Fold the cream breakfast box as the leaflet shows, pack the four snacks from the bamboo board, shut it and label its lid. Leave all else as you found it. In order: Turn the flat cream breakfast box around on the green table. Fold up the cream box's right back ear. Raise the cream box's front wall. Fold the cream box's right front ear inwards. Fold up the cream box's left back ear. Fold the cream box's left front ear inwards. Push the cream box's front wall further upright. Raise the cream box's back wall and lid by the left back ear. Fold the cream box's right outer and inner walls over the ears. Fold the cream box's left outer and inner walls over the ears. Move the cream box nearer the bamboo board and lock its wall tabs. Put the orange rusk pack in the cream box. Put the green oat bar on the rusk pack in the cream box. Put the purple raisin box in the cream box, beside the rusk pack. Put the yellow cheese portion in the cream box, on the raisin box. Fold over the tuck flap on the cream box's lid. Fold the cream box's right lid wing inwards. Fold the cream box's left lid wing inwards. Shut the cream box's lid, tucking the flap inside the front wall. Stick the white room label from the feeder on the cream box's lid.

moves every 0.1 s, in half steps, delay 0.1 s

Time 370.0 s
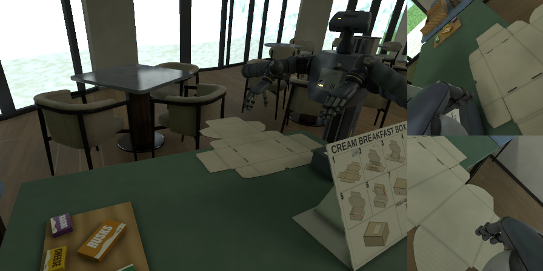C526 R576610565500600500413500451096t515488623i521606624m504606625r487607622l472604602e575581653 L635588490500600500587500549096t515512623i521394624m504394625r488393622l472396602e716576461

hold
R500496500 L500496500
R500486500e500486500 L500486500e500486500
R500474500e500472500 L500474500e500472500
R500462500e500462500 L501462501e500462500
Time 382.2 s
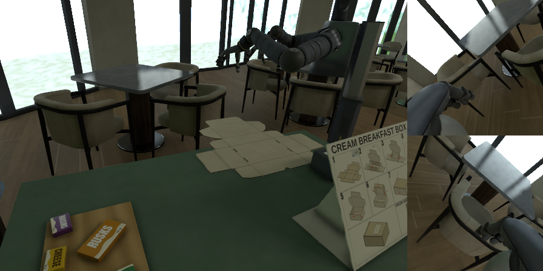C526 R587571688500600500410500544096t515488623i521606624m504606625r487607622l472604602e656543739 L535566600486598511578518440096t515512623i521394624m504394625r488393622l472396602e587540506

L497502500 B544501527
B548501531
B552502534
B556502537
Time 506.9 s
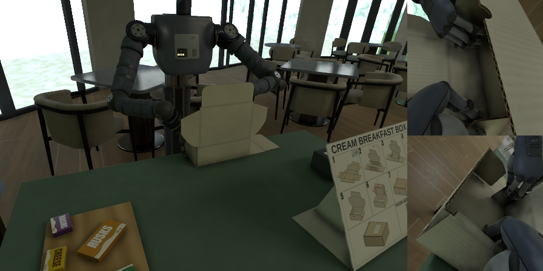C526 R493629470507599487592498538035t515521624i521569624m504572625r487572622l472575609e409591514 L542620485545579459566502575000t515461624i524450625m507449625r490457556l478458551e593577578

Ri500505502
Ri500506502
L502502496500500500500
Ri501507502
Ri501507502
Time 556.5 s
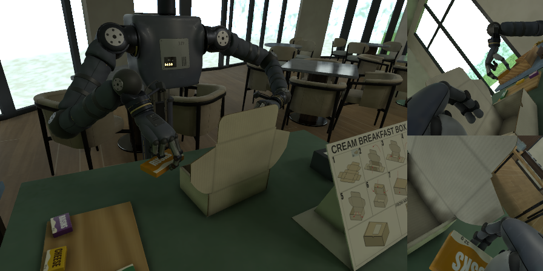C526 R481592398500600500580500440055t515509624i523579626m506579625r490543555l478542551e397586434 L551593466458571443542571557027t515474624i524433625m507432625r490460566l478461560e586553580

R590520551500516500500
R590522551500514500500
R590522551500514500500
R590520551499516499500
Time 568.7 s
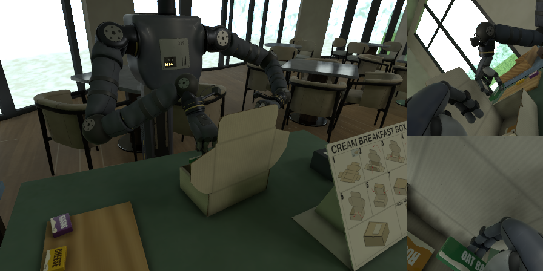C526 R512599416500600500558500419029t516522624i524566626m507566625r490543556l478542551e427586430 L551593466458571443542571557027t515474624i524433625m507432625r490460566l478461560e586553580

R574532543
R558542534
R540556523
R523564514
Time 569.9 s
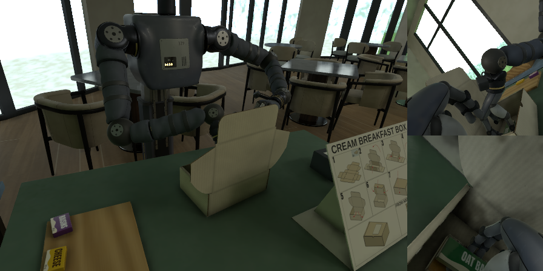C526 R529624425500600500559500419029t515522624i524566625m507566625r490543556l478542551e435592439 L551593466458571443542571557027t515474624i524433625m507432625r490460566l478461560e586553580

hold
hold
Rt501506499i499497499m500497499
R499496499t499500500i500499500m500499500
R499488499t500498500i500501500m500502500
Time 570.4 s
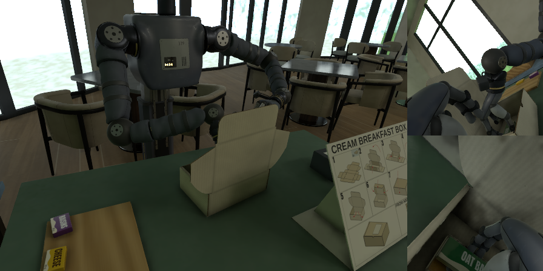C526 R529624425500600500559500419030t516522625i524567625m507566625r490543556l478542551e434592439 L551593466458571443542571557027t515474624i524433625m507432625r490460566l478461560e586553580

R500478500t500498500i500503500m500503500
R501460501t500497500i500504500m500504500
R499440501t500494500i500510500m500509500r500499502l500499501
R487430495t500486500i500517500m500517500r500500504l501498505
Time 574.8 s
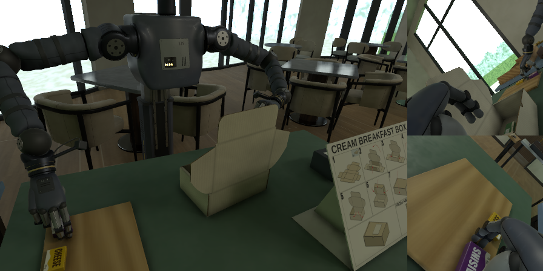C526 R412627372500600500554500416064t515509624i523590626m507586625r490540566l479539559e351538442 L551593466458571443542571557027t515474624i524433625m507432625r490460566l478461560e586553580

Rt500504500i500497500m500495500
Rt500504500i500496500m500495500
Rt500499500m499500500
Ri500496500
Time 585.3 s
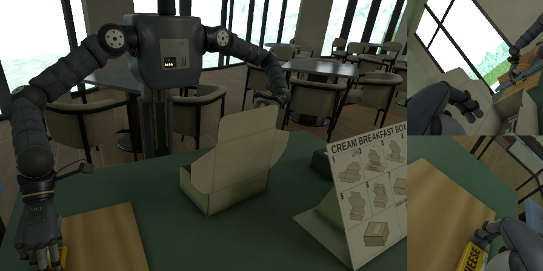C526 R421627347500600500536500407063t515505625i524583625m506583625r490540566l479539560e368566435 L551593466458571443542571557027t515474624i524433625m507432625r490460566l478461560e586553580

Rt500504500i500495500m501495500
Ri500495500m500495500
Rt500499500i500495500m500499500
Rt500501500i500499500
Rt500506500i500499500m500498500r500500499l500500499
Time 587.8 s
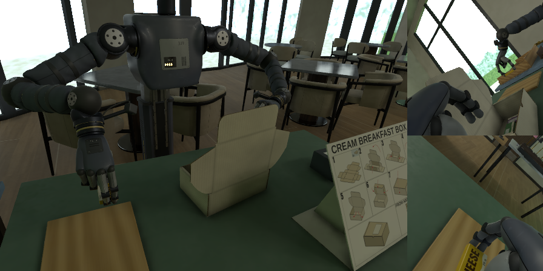C526 R450596374500600499545499410056t515508624i523578625m506578625r490543556l478542551e368561432 L551593466458571443542571557027t515474624i524433625m507432625r490460566l478461560e586553580

R576468569500492500500
R579478566500492500500
R584492562501492499500
R588508558501492499500
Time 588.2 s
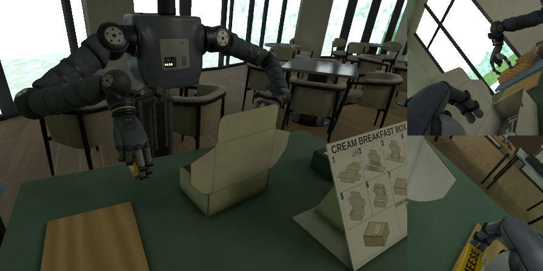C526 R467591389500600500550500413055t515508624i523578625m506578625r490543556l478542551e381569427 L551593466458571443542571557027t515474624i524433625m507432625r490460566l478461560e586553580

R590518554500492500500
R593526551500492500500
R591530549500492500500
R591532549500492500500
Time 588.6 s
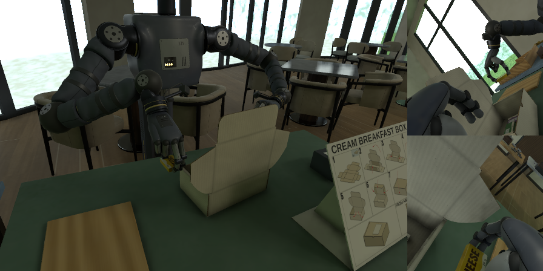C526 R486595400500600500555500416055t515508624i523578625m506578625r490543556l478542551e400578425 L551593466458571443542571557027t515474624i524433625m507432625r490460566l478461560e586553580

R590532548500492500500e582526504
R580540543500494500500e568522509
R568548536501494499500
R548560526
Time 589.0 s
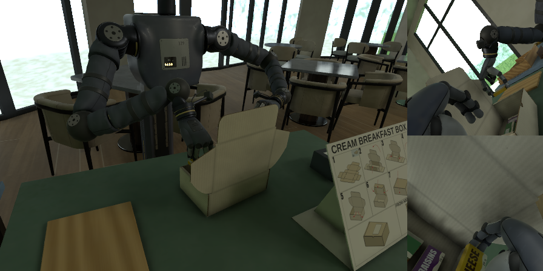C526 R504603410499600500559500419055t515508624i523578625m506578625r490543556l478542551e415583427 L551593466458571443542571557027t515474624i524433625m507432625r490460566l478461560e586553580

R529568517499498499500
R512568508499498499500
R503562503
R500552500
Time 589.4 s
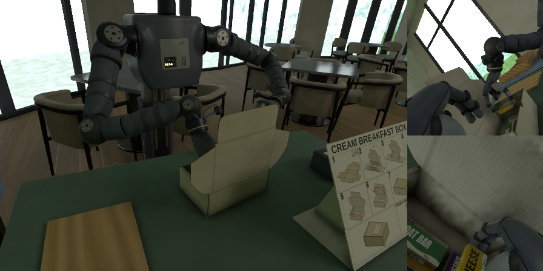C526 R510617413500600500560500420055t515508624i523578625m506578625r490543556l478542551e416588432 L551593466458571443542571557027t515474624i524433625m507432625r490460566l478461560e586553580

R500540500
R500522500
hold
hold
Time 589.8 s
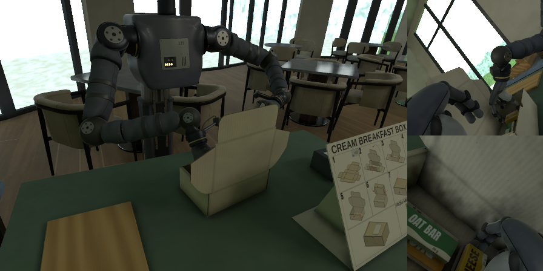C526 R510624413500600500561500420055t515508624i523578625m506578625r490543556l478542551e415589434 L551593466458571443542571557027t515474624i524433625m507432625r490460566l478461560e586553580

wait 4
R499498501
hold
hold
hold
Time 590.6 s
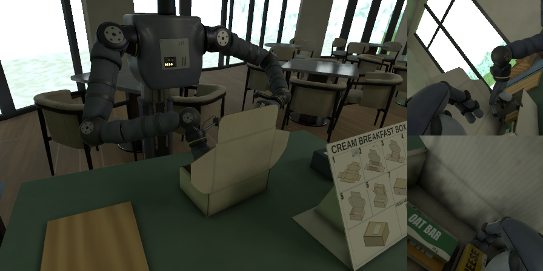C526 R510624413500600500561500420055t515508624i523578625m506578625r490543556l478542551e415589434 L551593466458571443542571557027t515474624i524433625m507432625r490460566l478461560e586553580

hold
L502498496496498498500
L506496489493494495500
L511494482490490492500
L515490472488488490500
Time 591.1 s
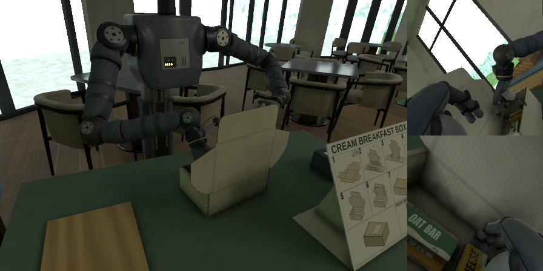C526 R510624413500600500561500420055t515508624i523578625m506578625r490543556l478542551e415589434 L553592463462569439542572555027t515474624i524433625m507432625r490460566l478461560e585554580

L521490467485484487500e499512493
L527488462484480482500e499512493
L532488460483476478500e497514494
L537490461483472475500e495518494
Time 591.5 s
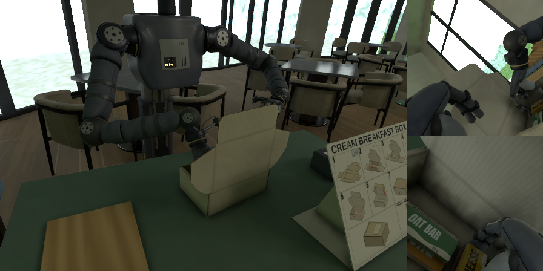C526 R510624413500600500561500420055t515508624i523578625m506578625r490543556l478542551e415590434 L559590455480565427544573553027t515474624i524433625m507432625r490460566l478461560e585557578

L543494461486470472500e495520491
L547498462491468470500e493524490
L548502467496468466500e492526488
L548506472502470463500
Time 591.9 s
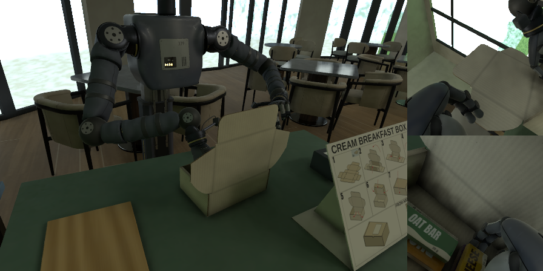C526 R510624413500600500561500420055t515508624i523578625m506578625r490543556l478542551e415590434 L570589447512561421546567558027t515474624i524433625m507432625r490460566l478461560e583562576

L545514481509472462500
L543520488514474462500e488530487
L536526495523480463500e488530487
L525534504529486463500e488528484
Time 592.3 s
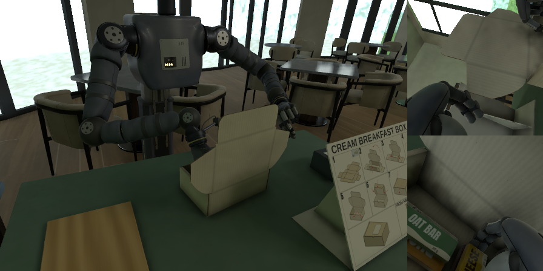C526 R510624413500600500561500420055t515508624i523578625m506578625r490543556l478542551e415590434 L581594444542561433550546573027t515474624i524433625m507432625r490460566l478461560e581567573

L517536509534494463500e488528484
L509542513539498472500e487530480
L502544514543502491500e490528474
L497540514542502513500e491526470
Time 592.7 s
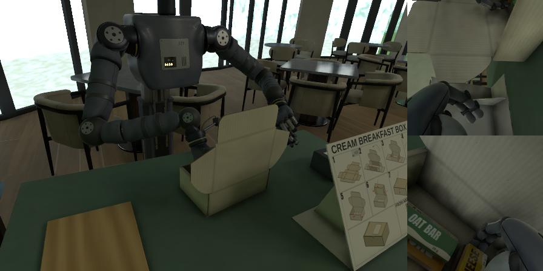C526 R510624413500600500561500420055t515508624i523578625m506578625r490543556l478542551e415590434 L583603447555568452554514583027t515474624i524433625m507432625r490460566l478461560e579573569

L484530512537504529500e493522466
L470520511532508533500e494520467
L458512511528512534500e494518467
L453502511524518532500e496514469
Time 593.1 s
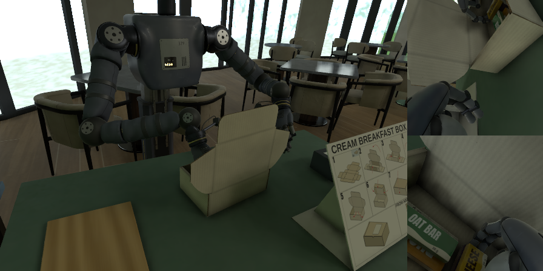C526 R510624413500600500561500420055t515508624i523578625m506578625r490543556l478542551e415590434 L577608451535588469557506582027t515474624i524433625m507432625r490460566l478461560e577578562

L451492512520522531500e496512471
L453486511516522529500e496512474
L456484511513522526500e497510476
L461482511509522522500e497508479
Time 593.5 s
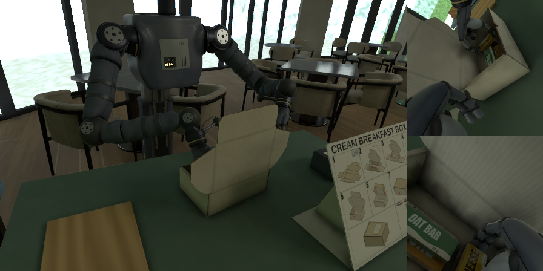C526 R510624413500600500561500420055t515508624i523578625m506578625r490543556l478542551e415590434 L566606453511597477568510572027t515474624i524433625m507432625r490460566l478461560e576580556

L468482510505520517500e496506484
L477484507504516513500e498504486
L483490505502510509500
L490494504503506506500
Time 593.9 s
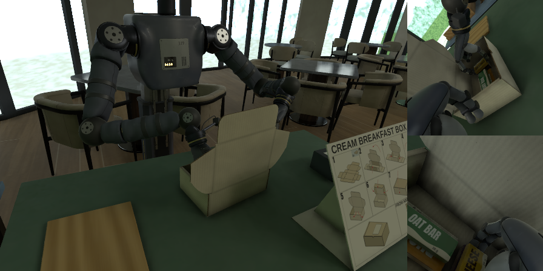C526 R510624413500600500561500420055t515508624i523578625m506578625r490543556l478542551e415590434 L560603455499598479575515564027t515474624i524433625m507432625r490460566l478461560e576581553

hold
hold
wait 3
L501500499
hold
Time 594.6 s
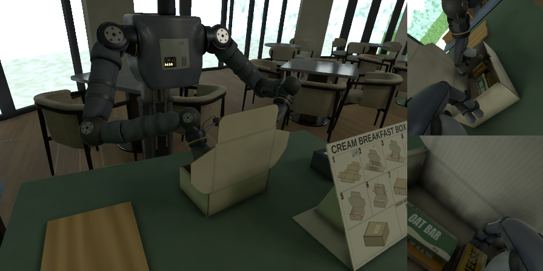C526 R510624413500600500561500420055t515508624i523578625m506578625r490543556l478542551e415590434 L560603455497598480576515563027t515474624i524433625m507432625r490460566l478461560e576581553

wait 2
Rt500507500i500497500m500497499 Lt500499500i500501500m499501500
R500496500t501500500i500499500m500499500
R500490500t500498500i500502500m500502500
R500482500t500497500i500503500m500503500
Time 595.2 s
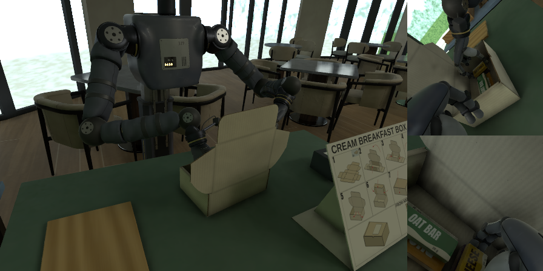C526 R510623413500600500560500420057t515506624i523579626m506579625r490543556l478542551e415589434 L560603455497598480576515563025t515473624i524433625m506433625r490460566l478461560e576581553

R500464500t500497500i500504500m500504500
R500446500t500495500i500509500m500509500r500499502l500499501e508482479
R497432500499496499500t500498500r500497503l501498505
R490424498497492497500t500501500r500498506l500499504
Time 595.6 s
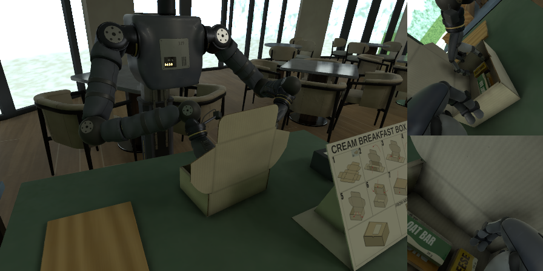C526 R510614413500600500561499421069t515502624i524586626m506586625r490542557l478541551e416586430 L559603455497598480576515563025t515473624i524434625m506433625r490460566l478461560e576581553

R482428498496486496500r500499504l501498504
R475438499495480491500l500499504
R466450498492474488500r500501504l501499504
R459462497491470487500l500501503
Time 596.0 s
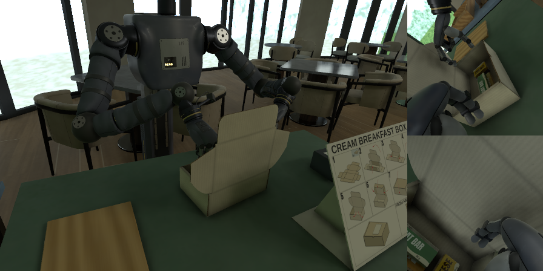C526 R506600412506600496570493429070t515504624i524589626m506589625r490541562l478539557e408581426 L560603455497598480576515563025t515473624i524434625m506433625r490460566l478461560e576581553

R458466495491468484500r500500502l501500502
R458468495491468484500r500500502l500500501
R458468495489466483500r500499501 L493500495500500497500
R458468495491466484500r500499501 L484500488500500494500
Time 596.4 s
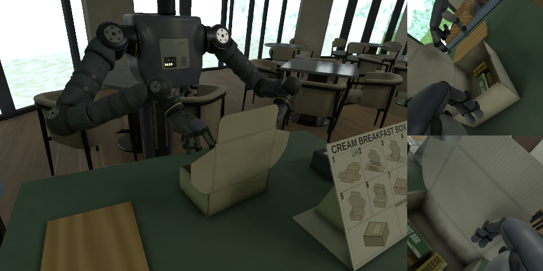C526 R497593411518598491583480448070t515504624i524589626m506589625r490541565l479539560e389574427 L559603455497598480576515563025t515473624i524434625m506433625r490460566l478461560e576581553

R459470491491468484500 L466500474502502487500
R462472486495468483500 L451502464504504483500
R466474477499468482500 L440506455504506478500
R469472466504472478500 L437512452507506475500
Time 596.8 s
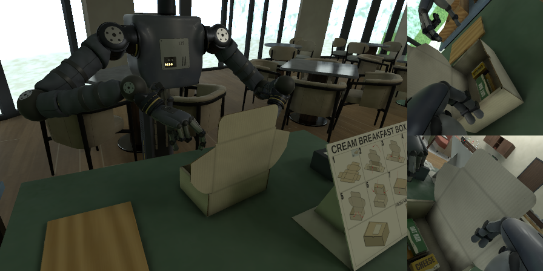C526 R490586409532594492590467471070t515504624i524589626m506589625r490540566l478539560e372561428 L552603449507598481578506562025t515473624i524434625m506433625r490460566l478461560e575583543

R475474455508474476500e466460507 L448522461507504478500
R478476449510476478500e490500509 L464532473505500482500
R481476450512476478500e512538510 L480544483506498486500
R481476450514474477500 L492552491506498489500
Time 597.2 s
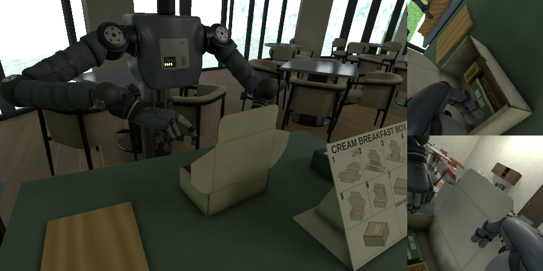C526 R484580400547588505587454485070t515504624i524589626m506589625r490540566l478539560e369559430 L542609442522597486579491560025t515473624i524434625m506433625r490460566l478461560e571585532

R483476448512472475500 L497550497506498492500
R484476447512472475500 L499542499505498493500
R494478452515476475500 L499526499503500494500
R506480459518480475500 L500512500
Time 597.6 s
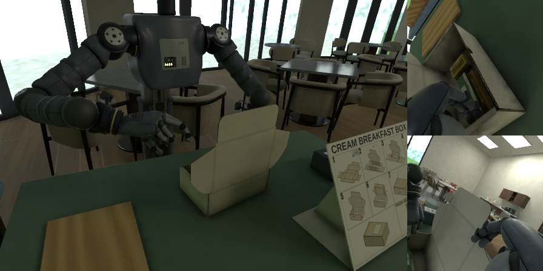C526 R481575389560576524579439497070t515504624i523589626m506589625r490540566l478539560e379569428 L542619441528596491577483561025t515473624i524434625m506433625r490460566l478461560e569587531

R523486468521484475500
R538488473525486477500 L501500501
R549490480528490480500
R556492484529492482500
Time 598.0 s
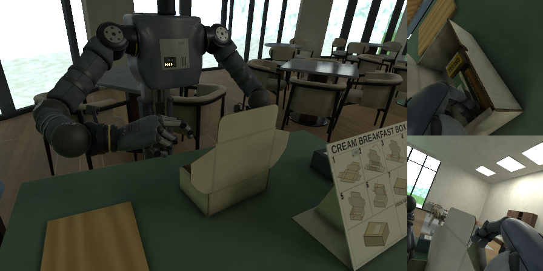C526 R489570383569557545566425492070t515504624i523589626m506589625r490540566l478539560e396574423 L542619441529595491578483561025t515473624i524434625m506433625r490460566l478461560e569587531

R559496487531492480500
R557494486531492480500
R540496490520496487500
R516498496
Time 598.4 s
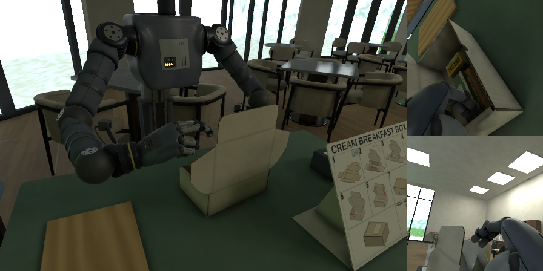C526 R500569380572537558557420480070t515504624i523589626m506589625r490540566l478539560e412576421 L542619441529595491578483561025t515473624i524434625m506433625r490460566l478461560e569587531

hold
hold
R500500500500500500500
hold
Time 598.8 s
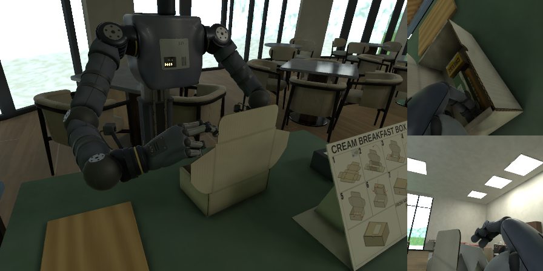C526 R500569380573536558556420479070t515504624i524589626m506589625r490540566l478539560e412576421 L542619441529595491578483561025t515473624i524434625m506433625r490460566l478461560e569587531

Rt500503500m500499500 Lt500495500i500505500m500505500
Rt500508500i500497500m500497500r500500499l501500499
Rt500502500i500499500m500499500r500500501l501500500 Lt500495500i500506500m500505500
Ri500499500 Lt500495500i500506500m500505500
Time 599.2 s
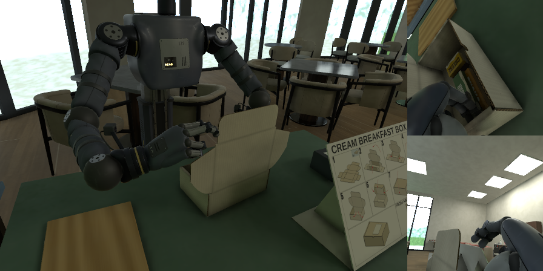C526 R500569380573536558556420479064t515508624i523588626m506587625r490540565l479539559e412576421 L542619441529595491578483561016t515469625i524438626m506438625r490460566l478461560e569587531

Rr500500501 Lt500495500i500506500m500505500
Lt500495500i500506500m500505500
Lt500499500i500503500m500505500
Lt501488496i499506497m500505497r500500499l501500499
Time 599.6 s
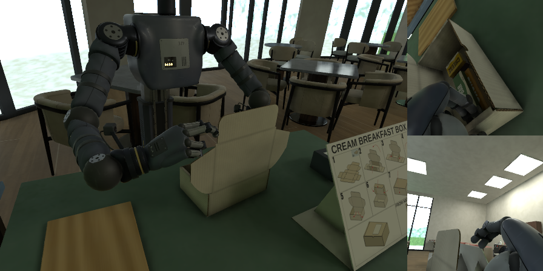C526 R500569380573536558556420479066t515507624i523587626m506588625r490540566l479539560e412576421 L542619441529595491578483561008t515466625i524443626m506442626r490460566l478461560e569587531

Lt503474488i497512494m500511493r500500497l501500497
Lt505462480i496518491m499516490
Lr500500497l501500497
L500500500i496519491m498516491r500500497l501500497
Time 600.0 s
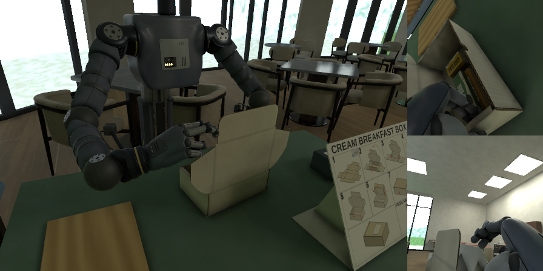C526 R500569380573536558556420479066t515507624i523587626m506588625r490540566l479539560e412576421 L542620441529595491578483561004t515463624i524444625m507444624r490460564l479461557e569587531

R504500504499500499500 L500504500
R514500509497500497500 L500508500i495518492r500500497l500500498
R523500517496500496500 L499514501r500499497l500500498
R533500524495502494500e507512507 L499520501
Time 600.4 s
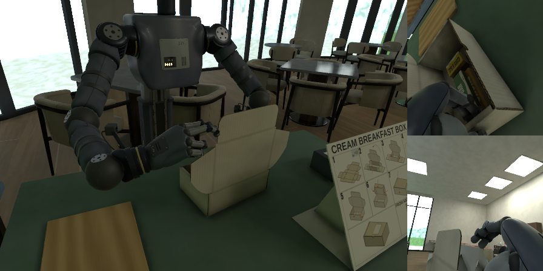C526 R502568382573536558555419480066t515507624i523587626m506588625r490540566l479539560e414577422 L542620441528595490578483561004t515463624i522445625m508444624r490460560l479461554e568587532

R539502524492502494500e508512509 L500526500i500518492r500499497l500499498
R537504523488502492500e512514510 L501528499
R532502520483502491500e514514509 L503528500
R523502517478502488500e511512509 L504528499m498514493r500499499l500499499
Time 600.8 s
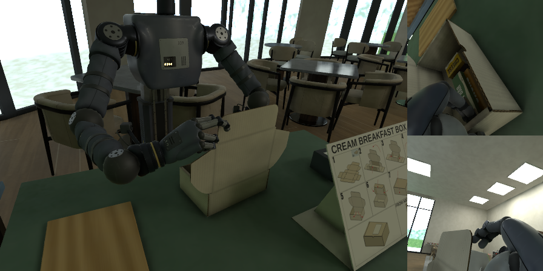C526 R509568388576536554551415487066t515507624i523587626m506588625r490540566l479539560e416580424 L541620441529595489578484561003t513465624i518447624m507446623r490459557l478460552e568588532

R514502512474502486500e508510509
R505504509471500483500e505508506
R501506507468500483500 Lr500499499l500499499
R500506506467500484500
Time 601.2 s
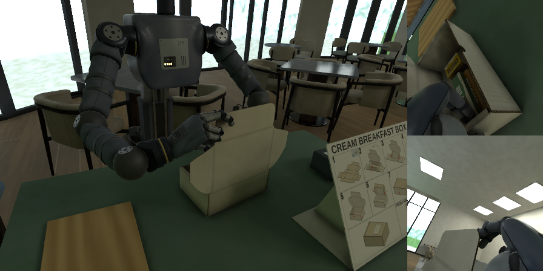C526 R511568391581538546540409504067t517506624i523588625m506588625r490540566l479539560e417582425 L541621441529595489578483561003t512465624i517447624m504446623r490458557l478459551e568588532

R500506506465498486500i501499500
R500508506465496486500t496500500
R501508504465494489500t494500500i502498500
R501510504464494490500t492499500
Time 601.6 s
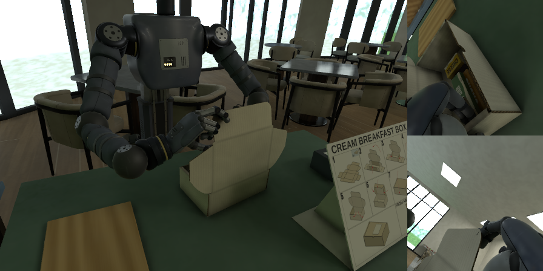C526 R510569393584539537530409528066t521507624i523588625m506588625r490540566l479539560e418582426 L541621441529595489578483561003t512465624i517447624m504446623r490458556l478458550e568588532

R501510504462494491500t490498500
R501510504461496493500t489497499i502498500
R503510503462500494500t488496499
R504512504463502498500t487495499i503498500
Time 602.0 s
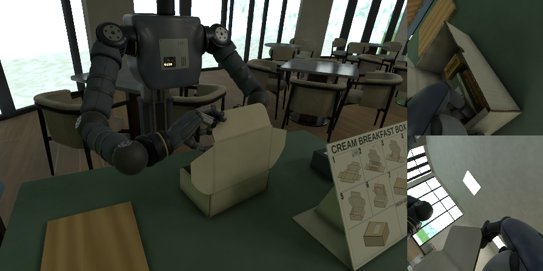C526 R509570395586542529523418552063t520509625i523588625m506588625r490540566l479539560e418582425 L541621441529595489578484561003t512465624i517447624m504446623r490458556l478458550e568588532

R504514507462506503500t486495499e475496499
R504514507462508503500t487494499e469498501
R503514506460506501500
R504514504460504501500t489493498i502501501
